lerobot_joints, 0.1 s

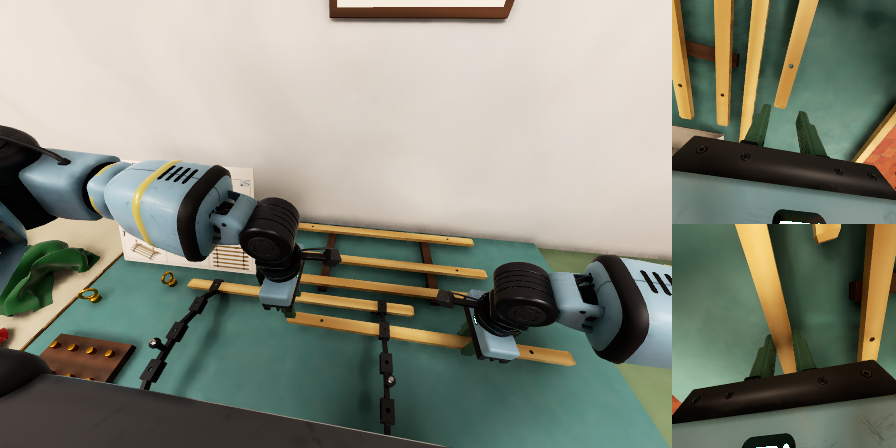R joints 110 54 -113 125 75 -71 -16, 377 -239 51, 0 0 -100, 100 -1 0, 23. L joints 122 36 -110 124 90 -73 -2, 377 130 130, -1 -1 -100, -100 -3 1, 36. Torso joints 446. Base. Head 8 44. Camera 172 11 564, 71 10 -69, 14 -99 0
{"right_j1.pos": 110.5, "right_j2.pos": 54.5, "right_j3.pos": -112.7, "right_j4.pos": 125.1, "right_j5.pos": 75.0, "right_j6.pos": -71.1, "right_j7.pos": -16.1, "right_grip.pos": 21, "left_j1.pos": 122.3, "left_j2.pos": 36.0, "left_j3.pos": -110.1, "left_j4.pos": 124.2, "left_j5.pos": 90.0, "left_j6.pos": -73.1, "left_j7.pos": -1.9, "left_grip.pos": 33, "t1.pos": 446.3, "forward.pos": 0.0, "left.pos": 0.0, "turn_left.pos": 0.0, "pan.pos": 8.0, "tilt.pos": 43.9}

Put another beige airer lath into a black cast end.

{"right_j1.pos": 108.6, "right_j2.pos": 46.7, "right_j3.pos": -110.6, "right_j4.pos": 124.0, "right_j5.pos": 74.8, "right_j6.pos": -72.2, "right_j7.pos": -9.7, "right_grip.pos": 0, "left_j1.pos": 119.9, "left_j2.pos": 41.1, "left_j3.pos": -113.0, "left_j4.pos": 125.4, "left_j5.pos": 85.4, "left_j6.pos": -71.5, "left_j7.pos": -4.8, "left_grip.pos": 33, "t1.pos": 446.4, "forward.pos": 0.0, "left.pos": 0.0, "turn_left.pos": 0.0, "pan.pos": 8.2, "tilt.pos": 43.9}
